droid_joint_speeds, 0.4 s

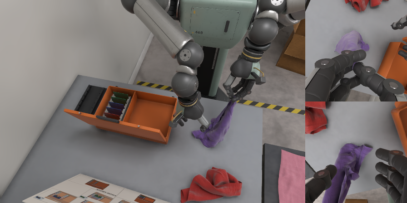R joints 129 6 -123 79 -56 46 -78, 587 8 194, -1 18 -98, -40 -90 -16, 59, tips 0 -39 145, 23 38 147, 0 38 147, -23 38 147. L joints 149 37 -115 126 -64 23 -67, 476 124 264, 36 -12 -93, 33 -91 24, 0, tips 0 4 144, 23 5 144, 0 -10 149, -23 4 144. Torso joints 591. Base. Camera 959 26 896, -51 -23 -83, -29 95 -9

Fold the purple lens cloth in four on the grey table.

[-0.10, 0.34, 0.25, 0.28, -0.01, -0.24, 0.55, 0.52, 0.000, 0.000, 0.000, 0.000, 0.000, 0.000, 0.000, 0.000, 0.000, 0.000, 0.000, 0.000, 0.02, 0.19, 0.03, -0.19, -0.03, 0.31, 0.23, 1.00, 0.000, 0.000, 0.000, 0.000, 0.000, 0.000, 0.000, 0.000, 0.000, 0.000, 0.000, 0.000, 0.000, 0.000, 0.000, 0.000]
